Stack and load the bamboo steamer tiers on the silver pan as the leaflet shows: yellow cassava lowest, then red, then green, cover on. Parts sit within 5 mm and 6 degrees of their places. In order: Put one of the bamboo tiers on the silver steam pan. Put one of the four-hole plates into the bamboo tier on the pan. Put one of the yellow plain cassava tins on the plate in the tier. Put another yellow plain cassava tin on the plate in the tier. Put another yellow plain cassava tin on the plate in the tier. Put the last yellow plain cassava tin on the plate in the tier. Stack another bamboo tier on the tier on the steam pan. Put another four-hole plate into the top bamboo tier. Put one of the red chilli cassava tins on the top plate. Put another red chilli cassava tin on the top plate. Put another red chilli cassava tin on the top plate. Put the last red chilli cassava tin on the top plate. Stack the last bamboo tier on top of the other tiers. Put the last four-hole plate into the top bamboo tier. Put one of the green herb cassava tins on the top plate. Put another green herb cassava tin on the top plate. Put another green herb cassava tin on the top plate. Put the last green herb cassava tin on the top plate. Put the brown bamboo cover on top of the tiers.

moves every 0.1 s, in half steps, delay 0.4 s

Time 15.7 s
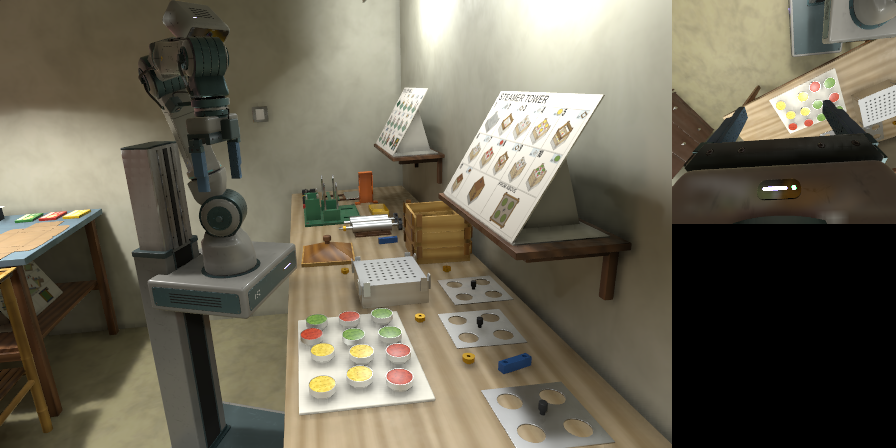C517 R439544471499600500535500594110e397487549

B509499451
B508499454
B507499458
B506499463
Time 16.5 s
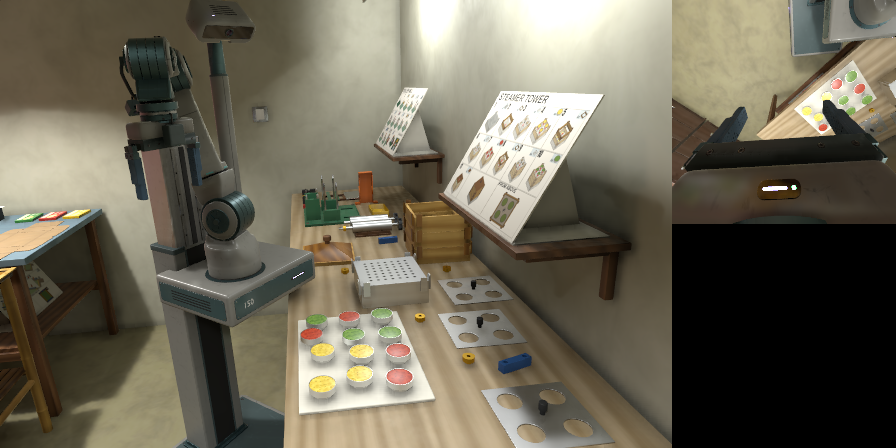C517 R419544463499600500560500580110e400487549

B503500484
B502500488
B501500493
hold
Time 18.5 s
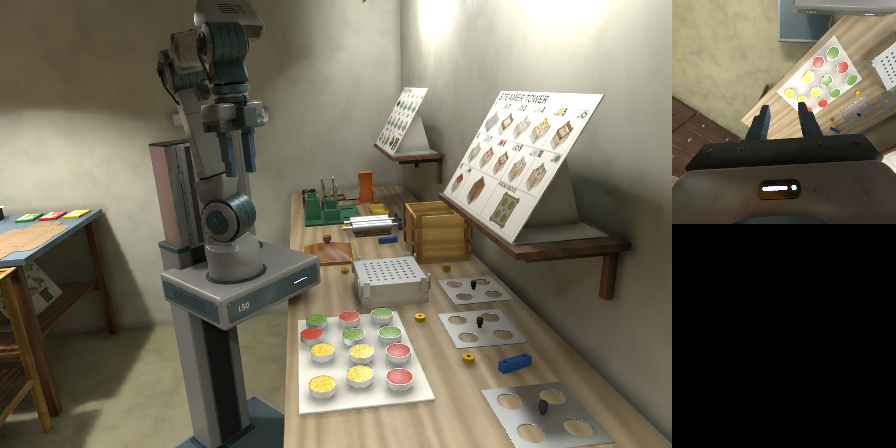C517 R459538470502600498557501582040e411485545

R608504549501490496500
R608506551501490498500
R604506556499490497500
R602506561499488496500
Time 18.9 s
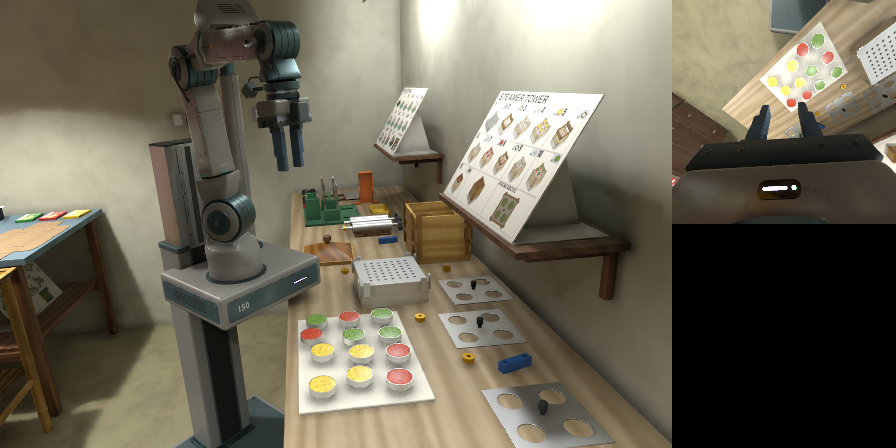C517 R482539478503600497551501586040e419485543

R599506565499488496500
R598510566499490497500
R595510570499490497500
R592510573499488496500
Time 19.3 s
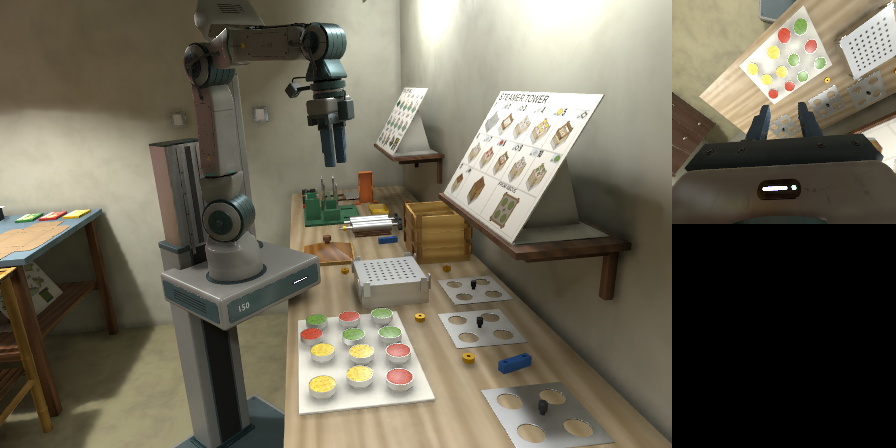C517 R504540489505600497544500590040e429484542

R589510576499488496500
R587514582501490498500
R583514587501490498500e553510518
R578514587499488496500e552512522
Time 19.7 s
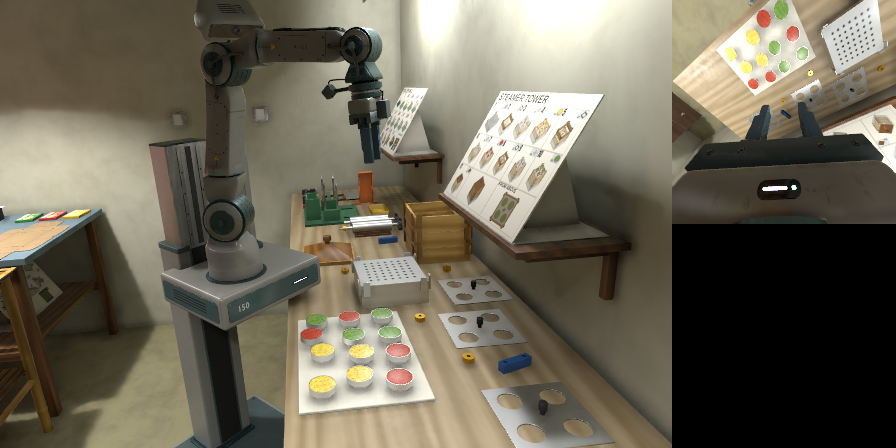C517 R523542503507600497537501593040e440485543

R573514590499488496500
R571518591499490496500
R570520593501490498500
R566520598501488498500
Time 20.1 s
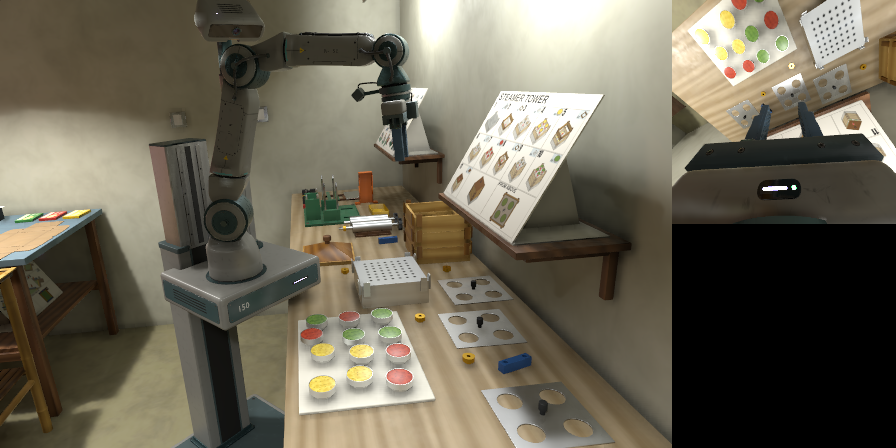C517 R541544520509600497530500595040e451487546

R562520599501488496500
R557522601499490496500
R552524602499490496500
R552526604501490498500
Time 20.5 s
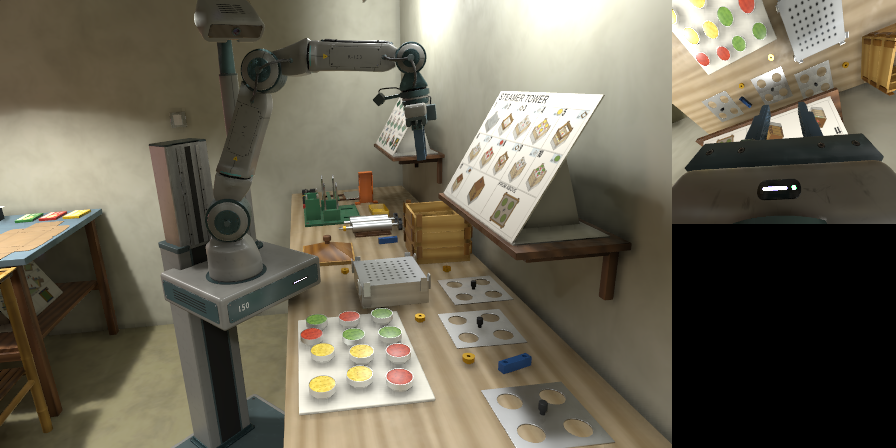C517 R555548539510599497523500597040e461491550

R547526604501490498500
R545528606501490498500
R540530608499490496500
R538534608499490496500
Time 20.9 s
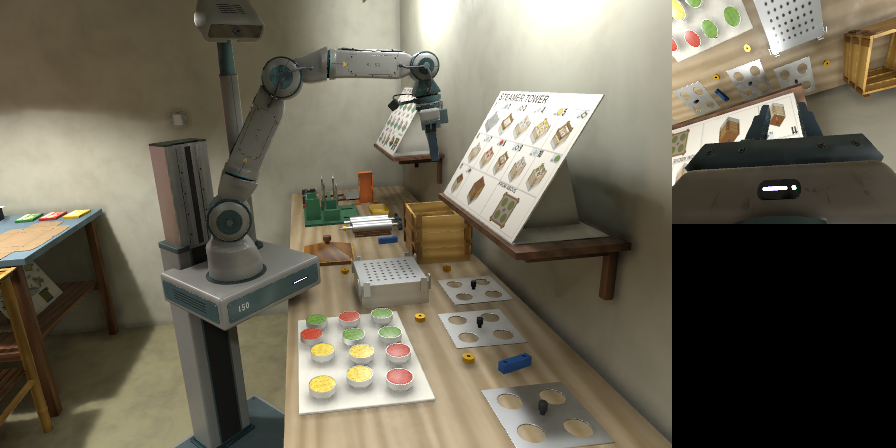C517 R567553560513599498515500599040e471496556

R534536606501490496500
R532540606501492498500
R528544604501492498500
R526550606501492498500e535554558
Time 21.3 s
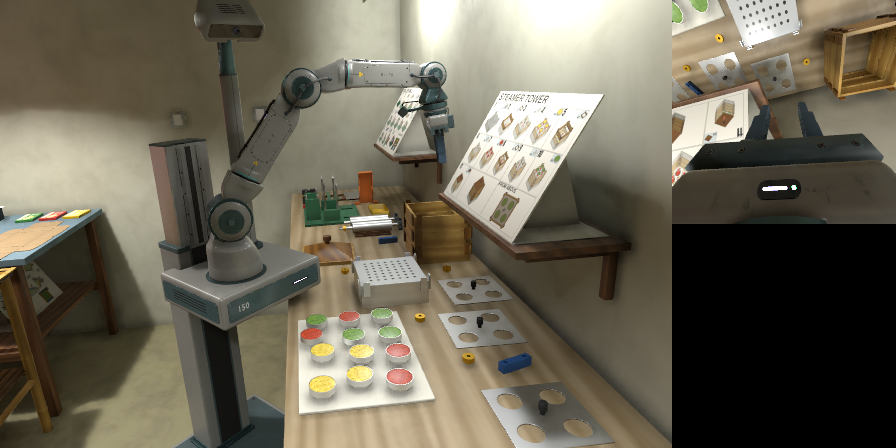C517 R576559582515599498509501600040e481504565

R521556600501492496500e534554558
R519564595501492496500
R515570577501494498500
R513572557501496498500
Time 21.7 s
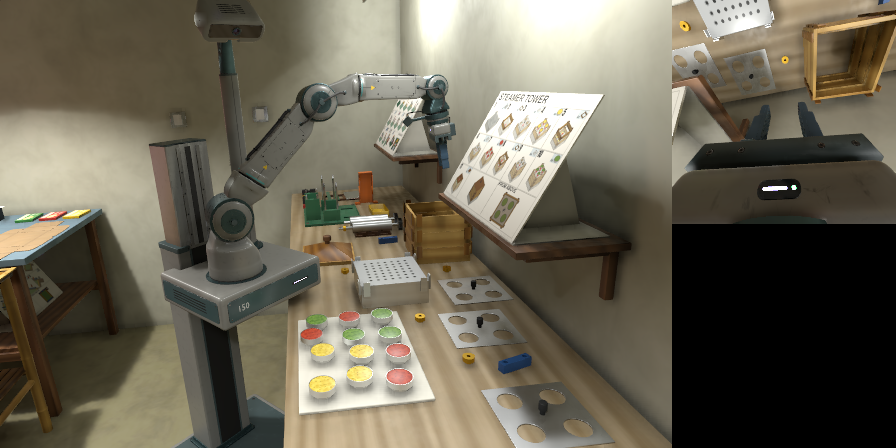C517 R582568603516599499503500600040e489514575

R506560534
R501542515
R499520504
R500508500500498500500
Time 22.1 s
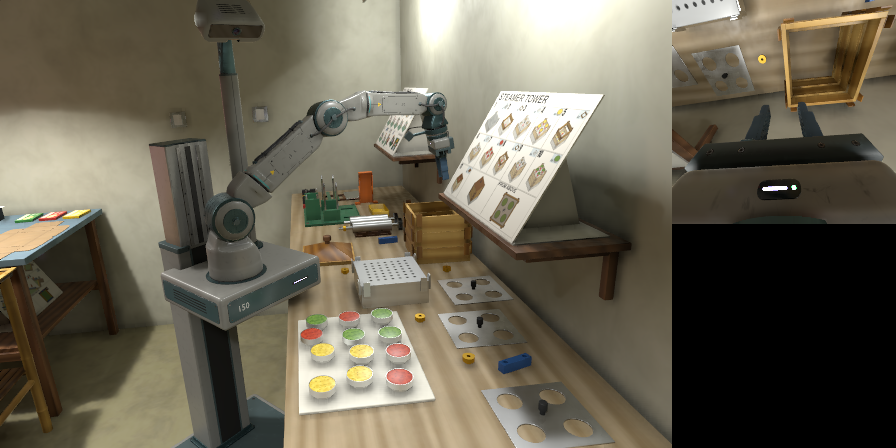C517 R585582619517599500498500600040e495525584

hold
hold
hold
hold
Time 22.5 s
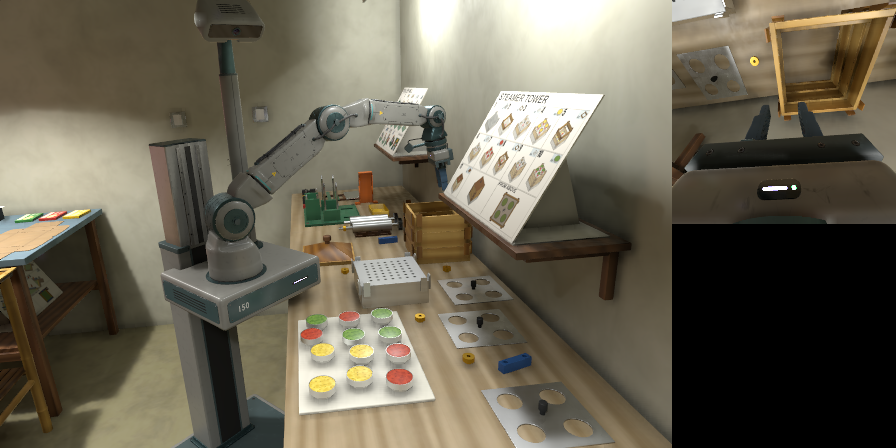C517 R586588622517598500498500600040e495527585

hold
R501516498
R503536499
R505560497500502500500
R507574498
R504582499
R502582501
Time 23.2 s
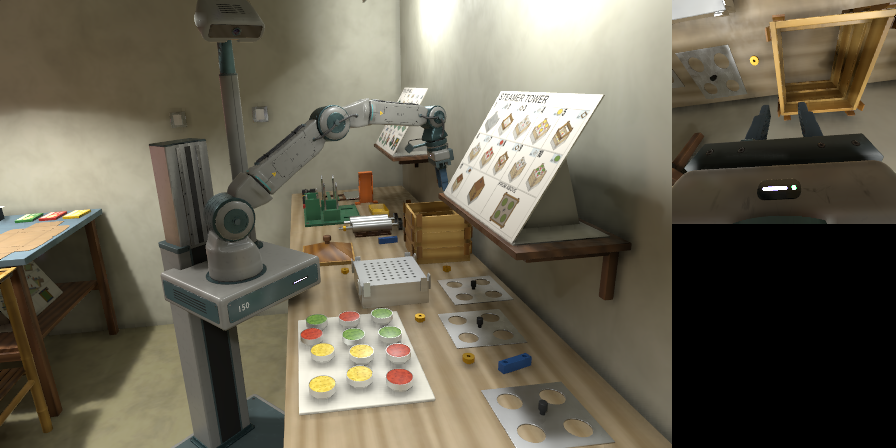C517 R586590621517598500497500600040e496527585

R500580500
R500574500
R500558500
R498538499
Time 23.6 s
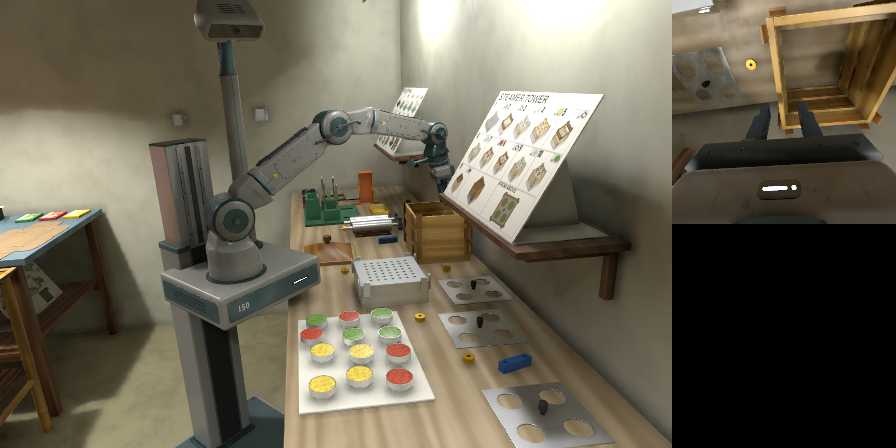C517 R587605621517598500498500600040e498531586

R500516500
hold
R500500500
hold
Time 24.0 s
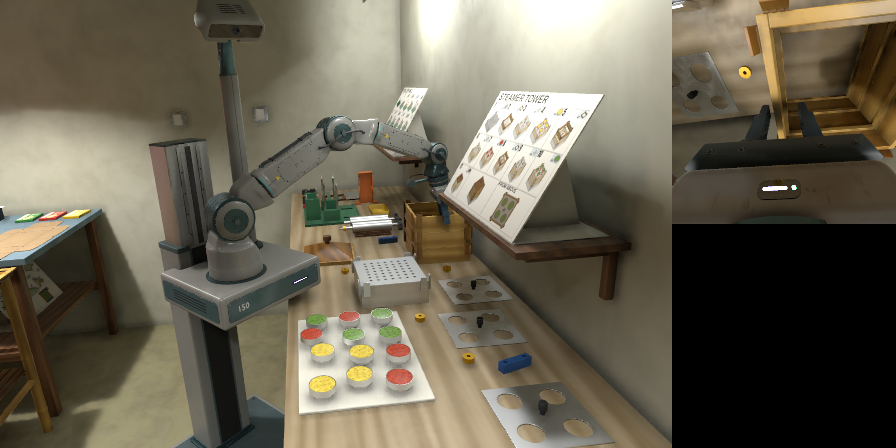C517 R587619621517599500498500600040e500535587

R498496499
R500486500
R500470500
R500444500
R498420499
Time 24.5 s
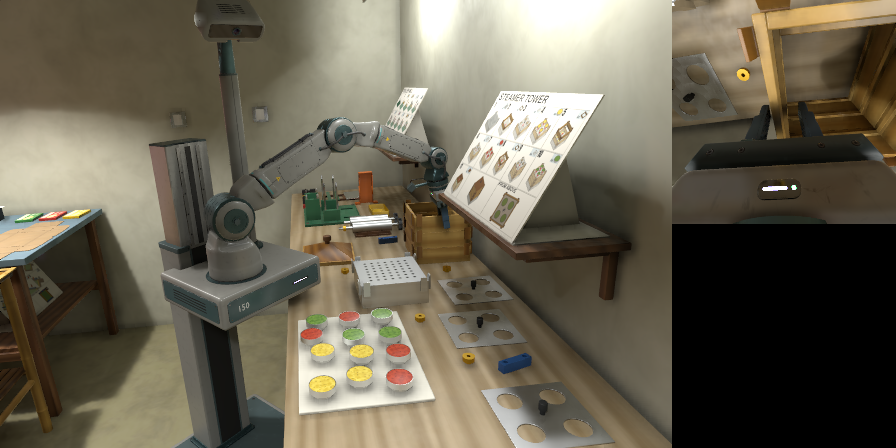C517 R587620621517598500498500600040e500535588

R498404499
R498402499
R501410498
R501424498
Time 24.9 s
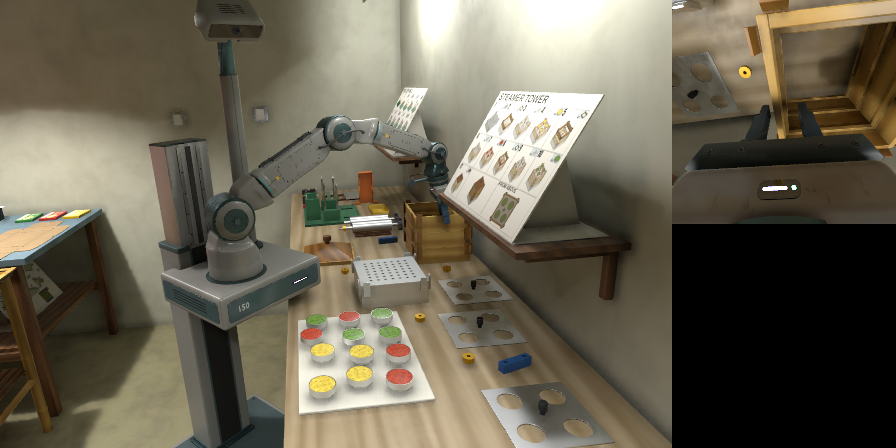C517 R587612621517598500498500600040e498532586

R501446498
R500466500
hold
R498496499
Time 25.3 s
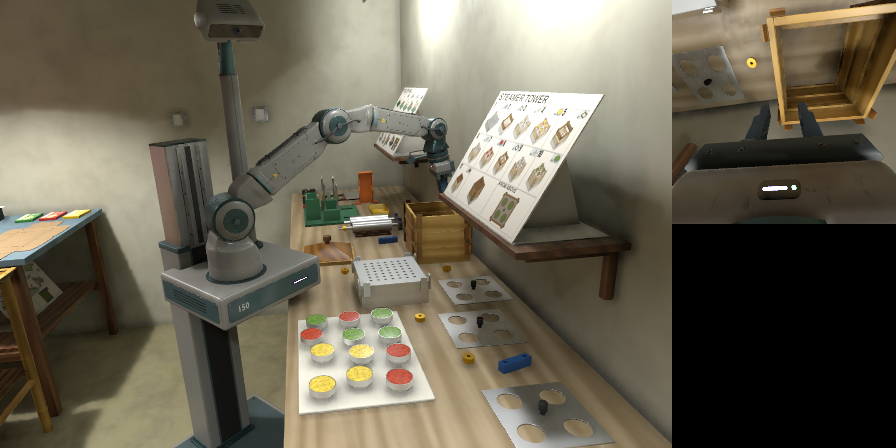C517 R587593621518598500498500600040e497528585

hold
hold
hold
R500512500
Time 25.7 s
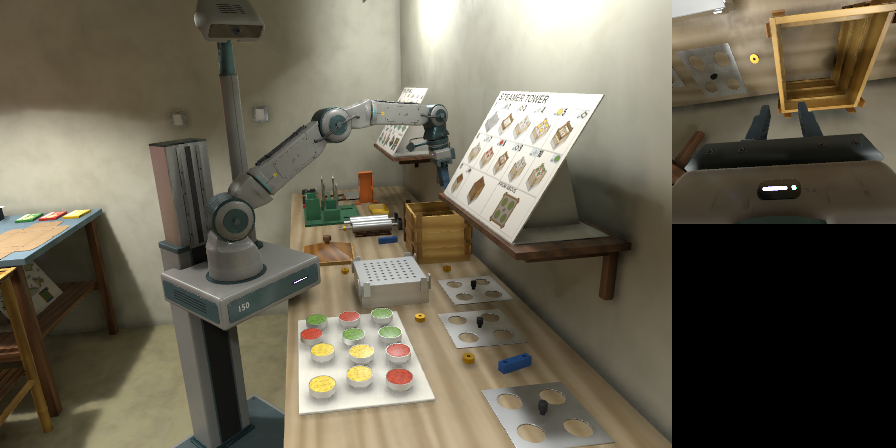C517 R587587621517598500498500600040e496528585

R500526500
R499548502
R499562502
R497570501502500501500
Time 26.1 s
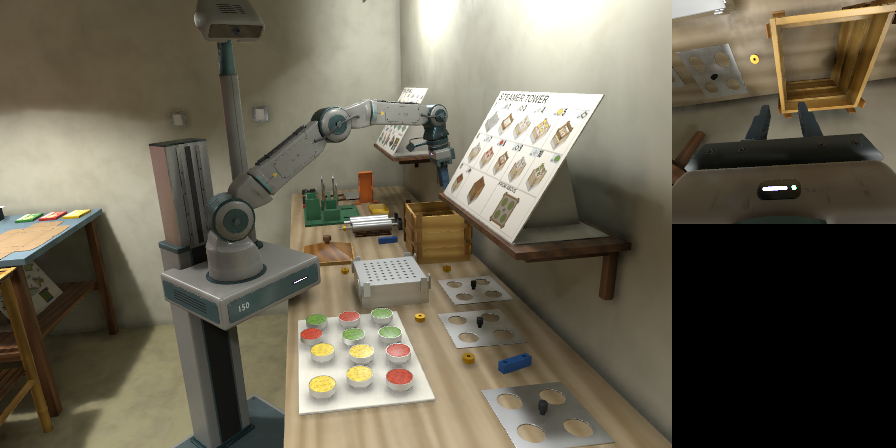C517 R587588621517598500498500600040e496528585

R499570502
R500570500
R500570500
R500566500
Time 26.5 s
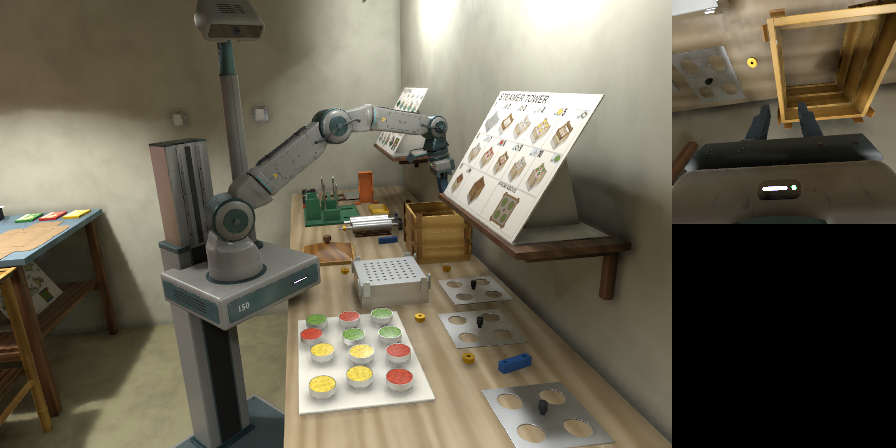C517 R587600621517599501498500600040e497529585

R500558500
R498544499
R498528499
R500512500
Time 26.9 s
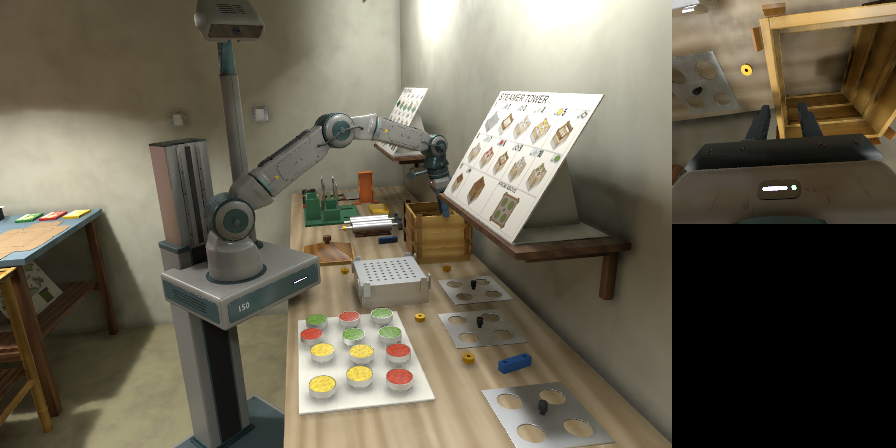C517 R587614622517599501498499600040e499533586

hold
hold
hold
R499486497
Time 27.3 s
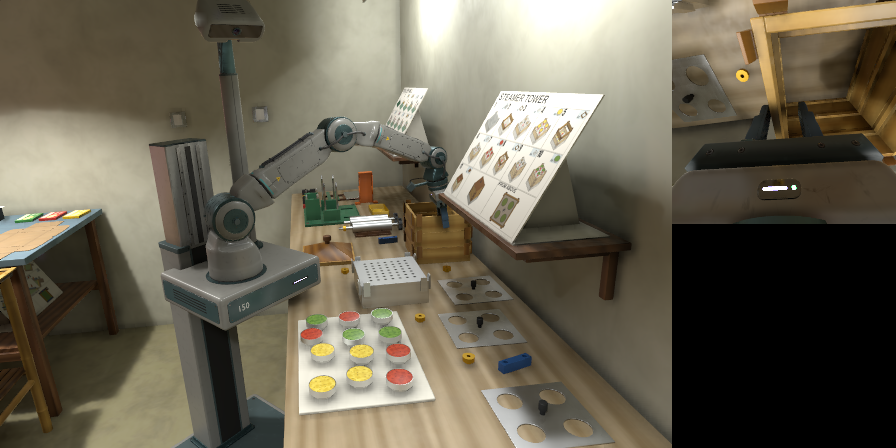C517 R587620622517599501498499600040e500535587

R501470498e489490507
R500442500e486482504
R497420501e487474496
R498402499
R499400497
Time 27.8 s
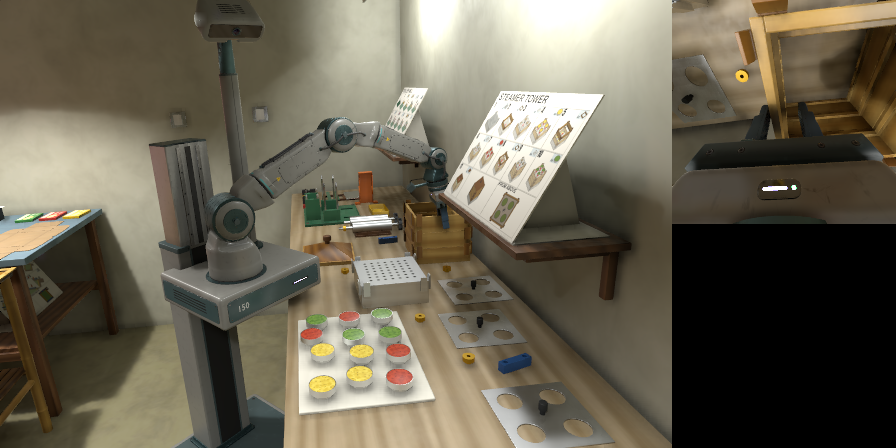C517 R587619621517599501498499600040e499534587

R500410500
R500426500498500499500
R499448497
R498466499
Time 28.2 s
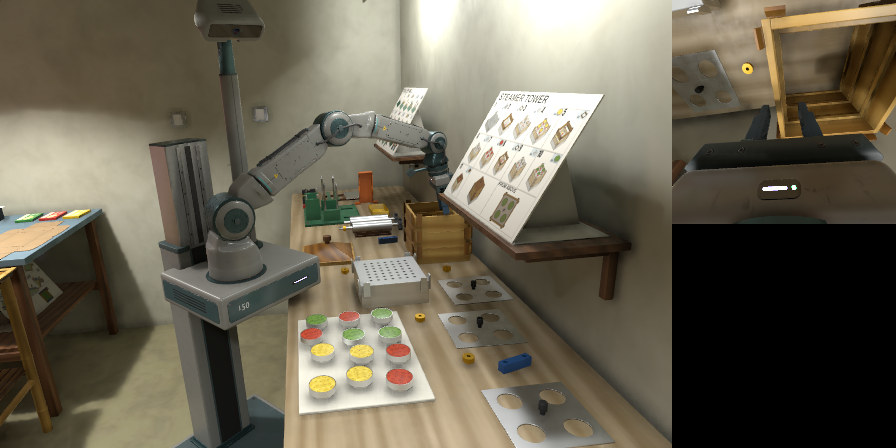C517 R587602621517598501498499600040e497529586

R500484500
hold
hold
hold
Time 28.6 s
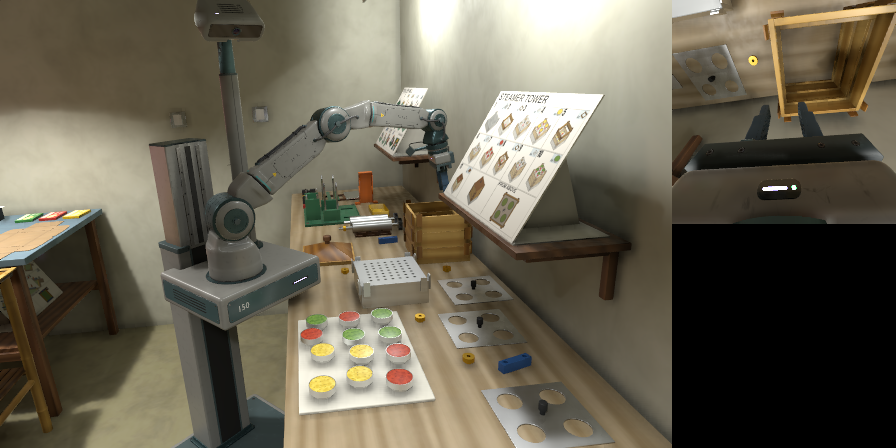C517 R586589621518598500498500600040e496527585

hold
R497514495
R494532492
R493556489
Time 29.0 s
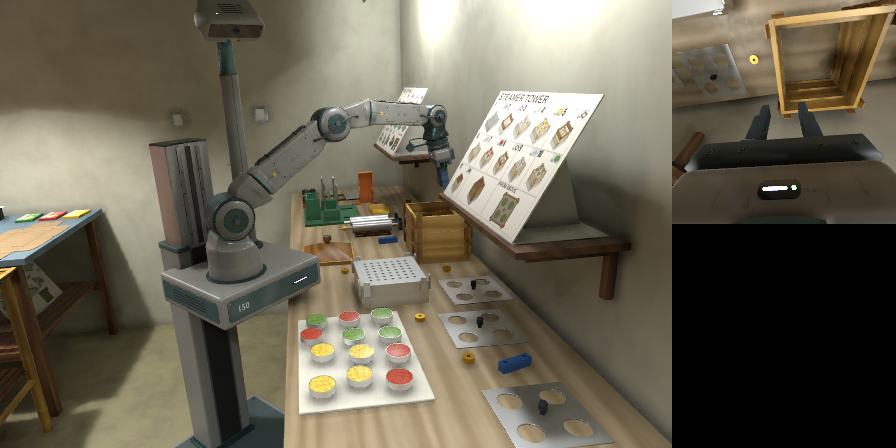C517 R587587621517598500498500600040e496527585

R492570491
R494578494
R497578497
R499576497
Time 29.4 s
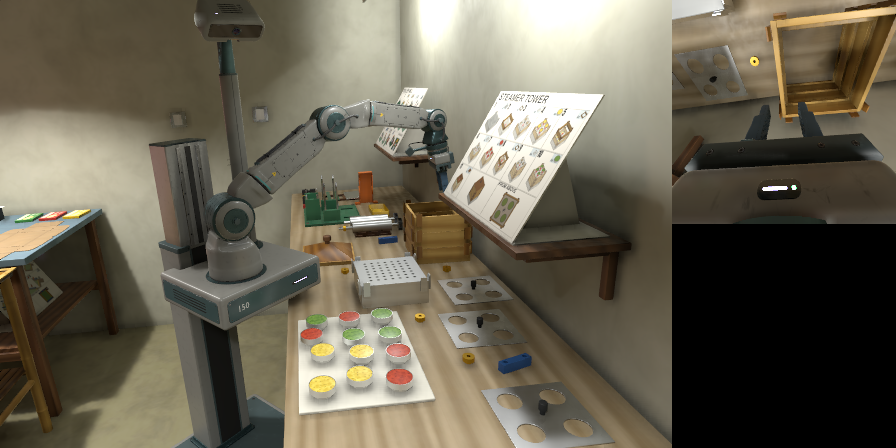C517 R586594620517598500498500600040e495526585

R501572498
R500554500
R500536500
R500516500
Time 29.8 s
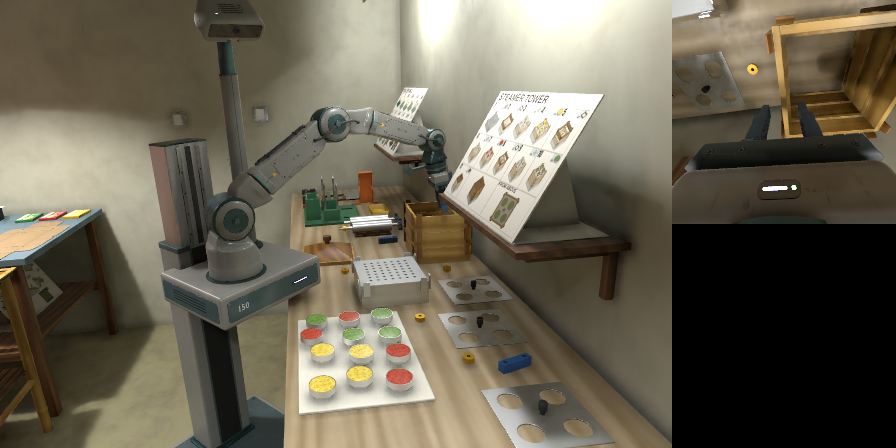C517 R585610619517598500498500600040e497529586

hold
hold
R498498499
hold
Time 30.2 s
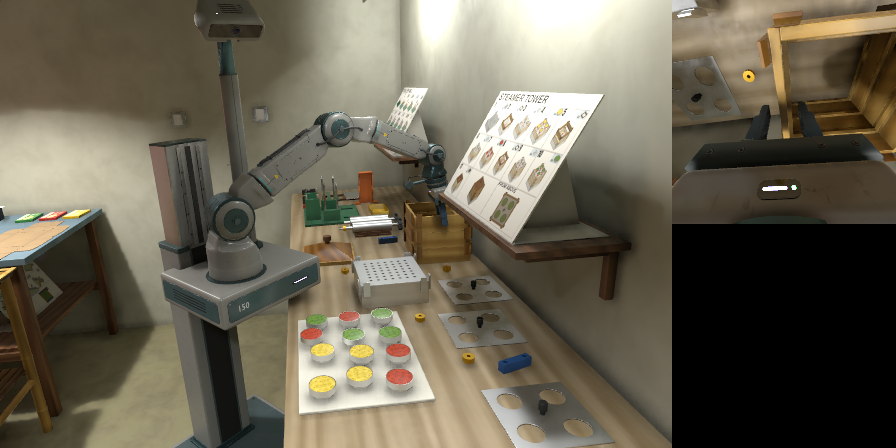C517 R585618619517598500498500600040e498532587

R500500500500500500460
R500500500
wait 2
R498492499
R498478499
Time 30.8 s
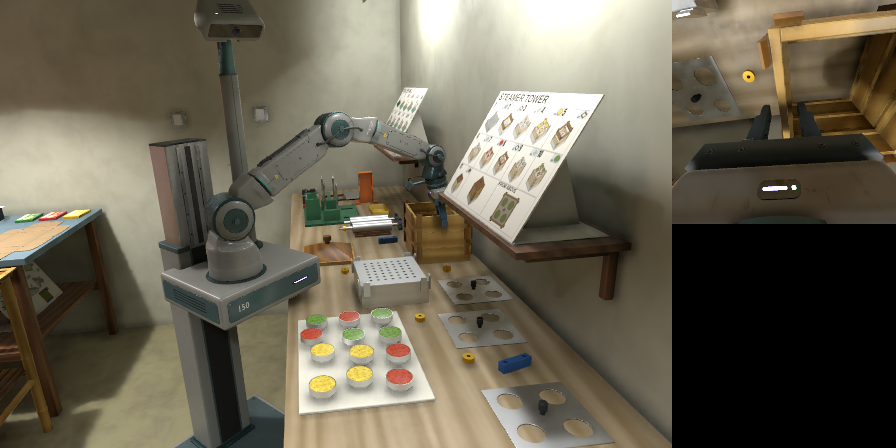C517 R585618619517598500498500600009e498531587

R489454494
R473432485
R447428470502498501500
R423440453
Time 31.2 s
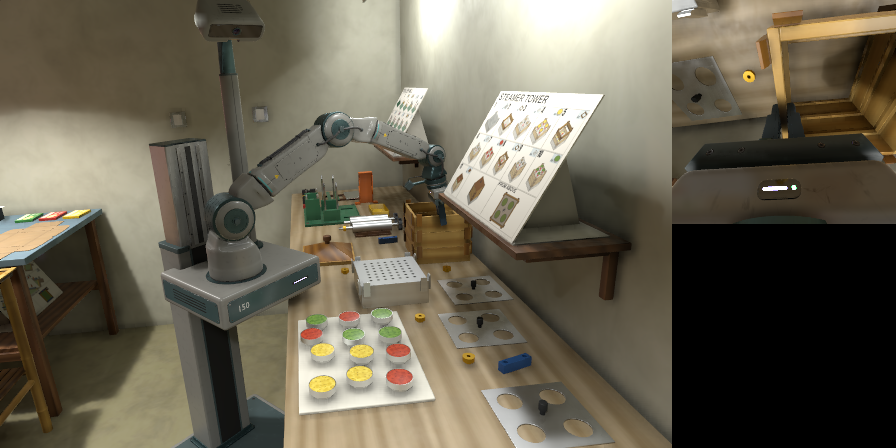C517 R585617619517599500498501600009e498531587

R408460440502498501500
R406472429
R410484422502498501500
R417492415
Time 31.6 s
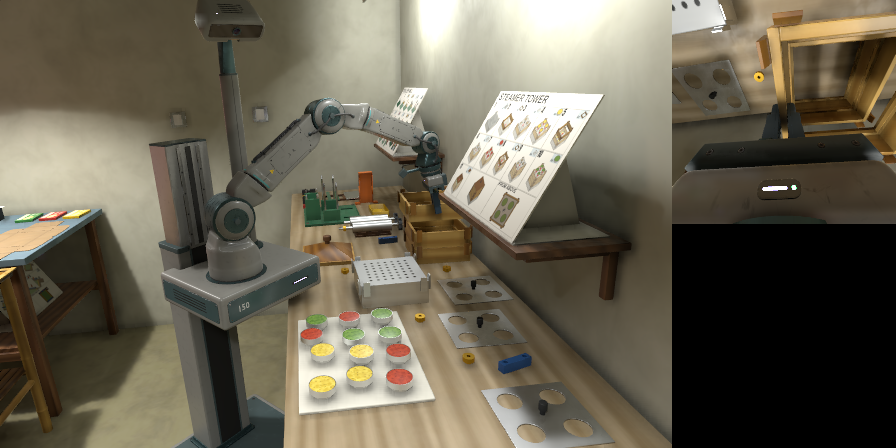C517 R576604614518598500497500600009e488517582

R420500410
R429504404499498502500e444458454
R437510399e451466456
R444514395502498501500
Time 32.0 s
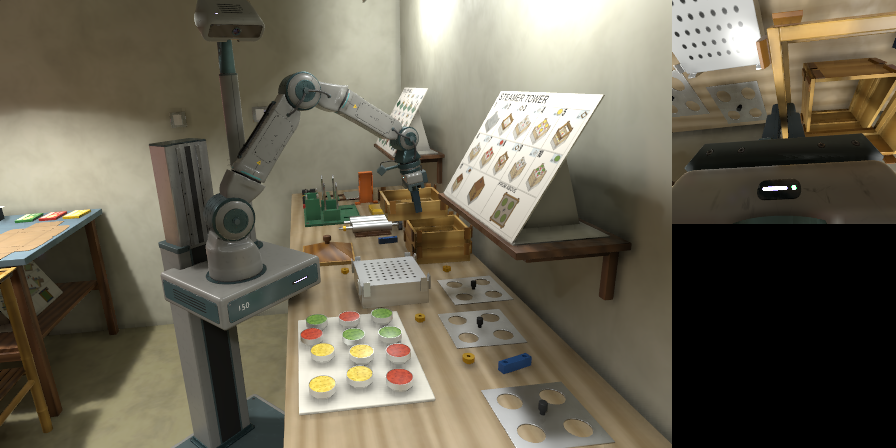C517 R557601598518598501496500600009e474501571

R452520391
R461526390
R469534391500498500500
R476542395
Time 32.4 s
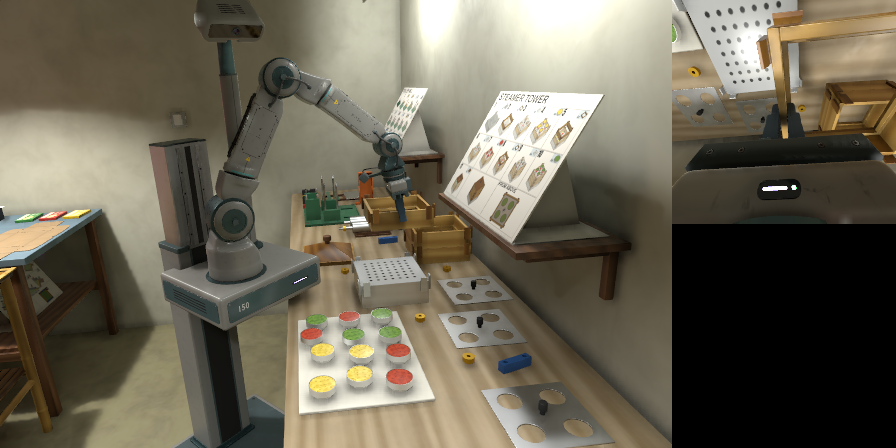C517 R543603578517598501494500600009e463493562

R482548408
R490554429
R496550456
R498540480
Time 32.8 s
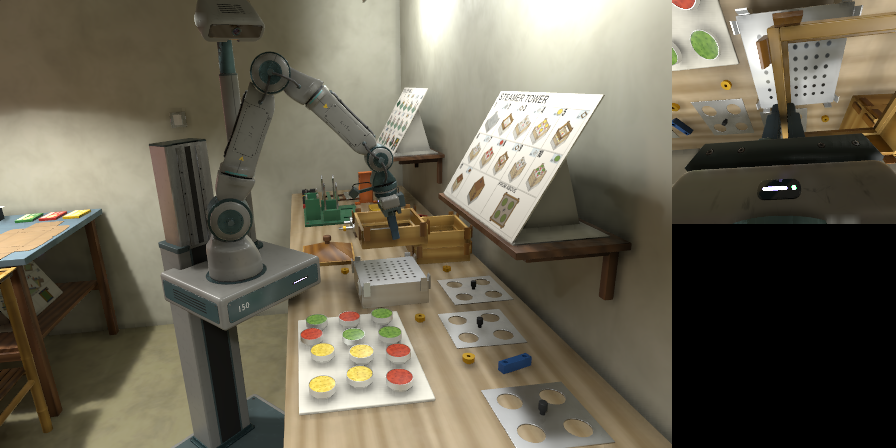C517 R536610556518598501493500600009e462491553

R499524496
hold
hold
hold
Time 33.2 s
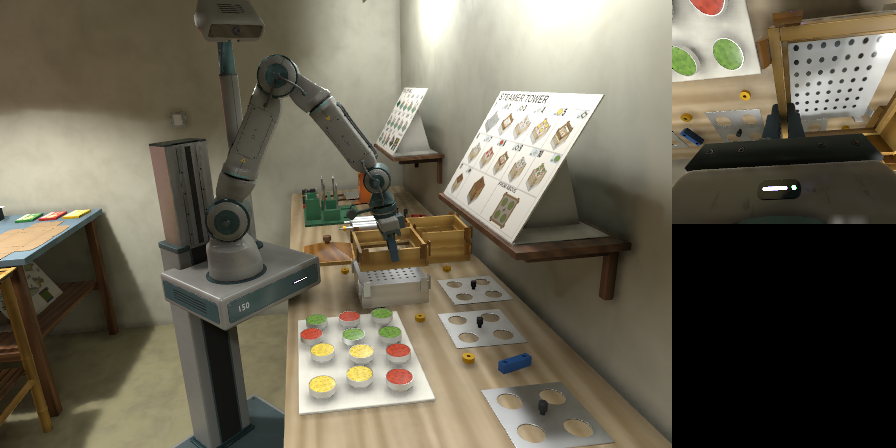C517 R535620546517598501493500600009e468494550

hold
R500498500
hold
hold
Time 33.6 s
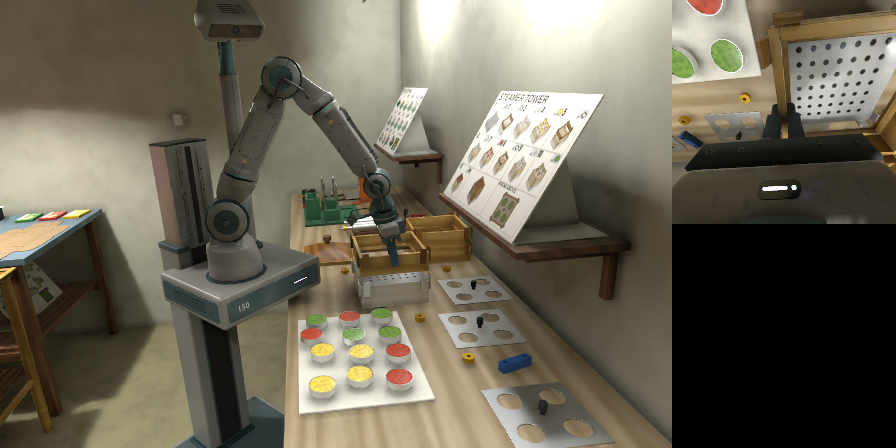C517 R535621546517598501493500600009e469495550

R499508502502498501500
R499520502
R499526502
R500526500500500500500
R498520499
R500516500
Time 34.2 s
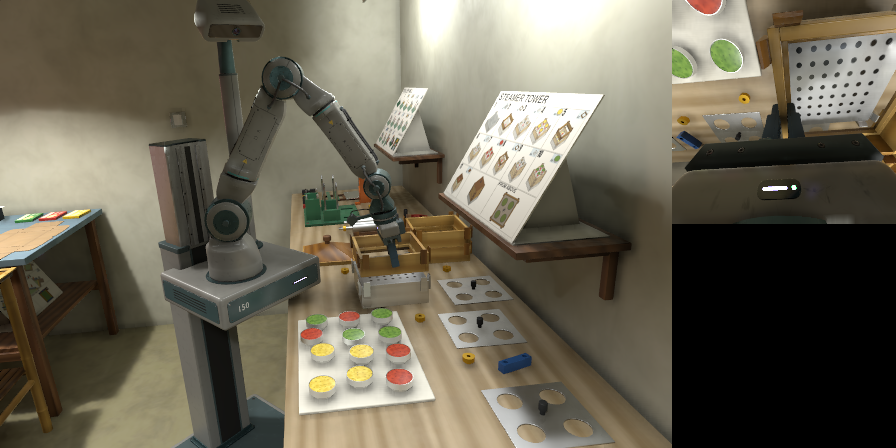C517 R535623546517598502492500600009e471496549

hold
R499500502502500501500
hold
hold
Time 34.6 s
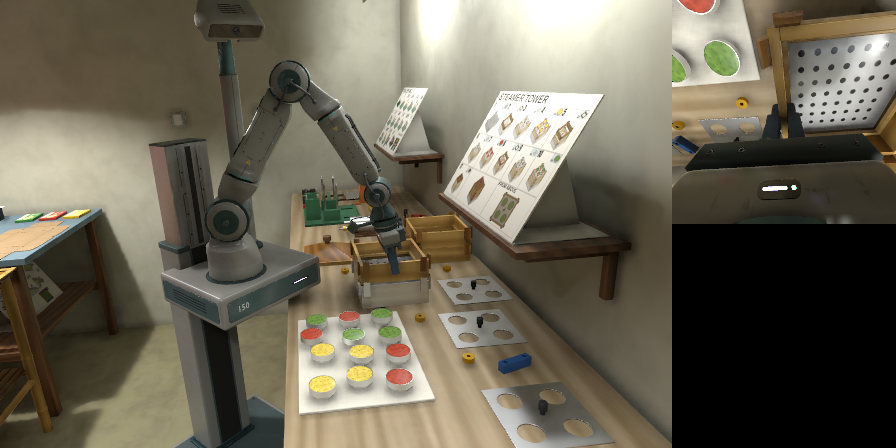C517 R535628546517599501492501600009e475498550

R500500500500500500525
hold
hold
hold
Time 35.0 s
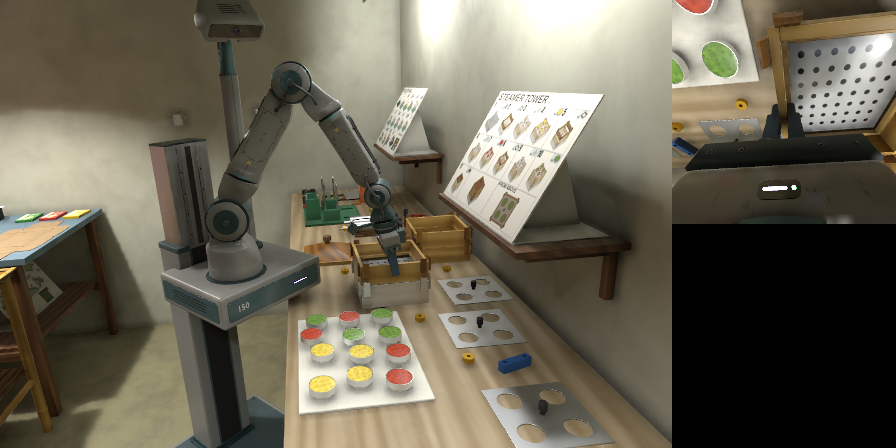C517 R535628546517599501492500600009e475498550

hold
hold
R498484499
R500466500
R499442504
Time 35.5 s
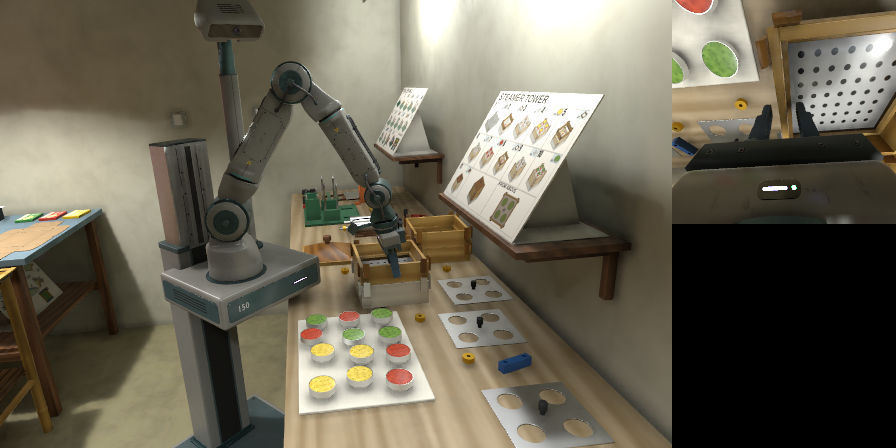C517 R535628546517599501492500600034e475498550

R499430515501504498500
R504428544499510496500
R508438577501518492500
R515454600499524489500
R522468604500530487500
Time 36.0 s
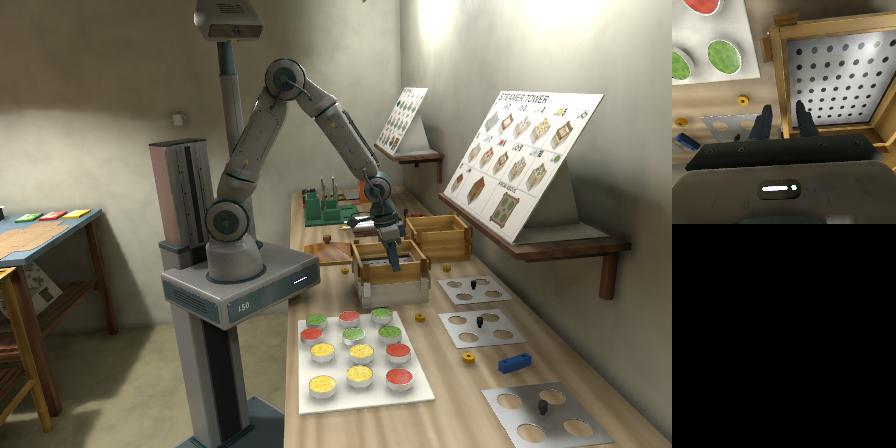C517 R535620547517599501492500600034e467494550

R532480601499532485500
R540490594499534485500e504516577
R550500578497536482500
R559508562496536482500
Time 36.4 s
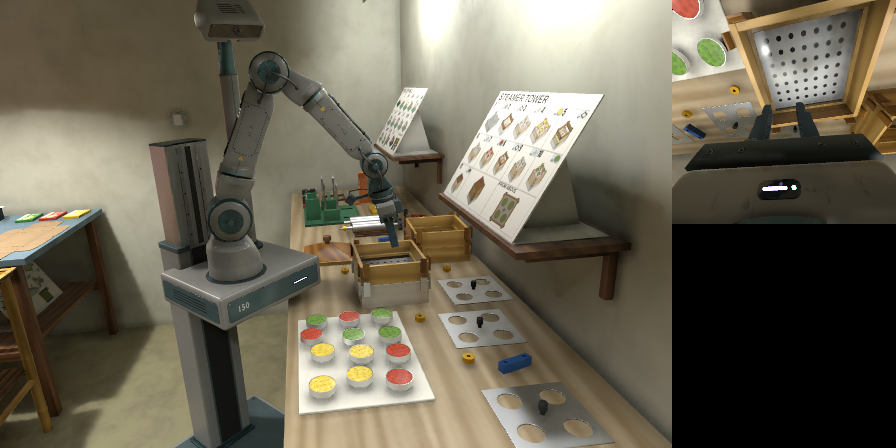C517 R537609562523597498506501600034e459491559

R569516540495536484500
R577522522494536485500
R586530501492536485500
R591536486491534484500
